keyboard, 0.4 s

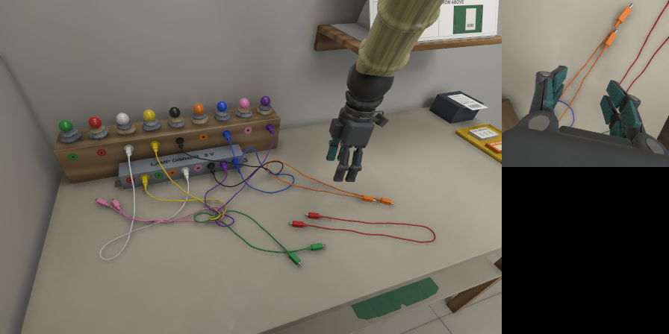R 247 454 536, 0 100 0, 1 0 -100, 70. Base. Camera 1351, 2 66 75, 100 -4 0

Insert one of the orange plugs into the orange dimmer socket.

> d58 f7 s5 e16
